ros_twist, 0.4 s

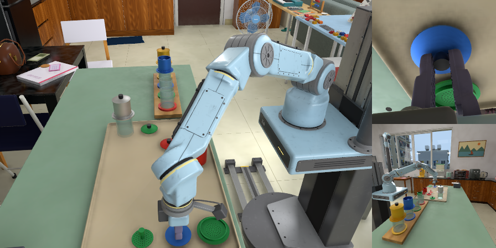R 557 442 851, 0 -1 -100, -2 -100 1, 15. Base. Camera 587 881 1428, -9 -84 -54, -99 11 0

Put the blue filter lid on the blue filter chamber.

twist: {linear: {x: 0.001, y: -0.013, z: 0.035}, angular: {x: 0.00, y: 0.00, z: 0.00}}
gripper: {position: 0.000}
cmd_vel: {linear: {x: 0.000, y: 0.000}, angular: {z: 0.000}}
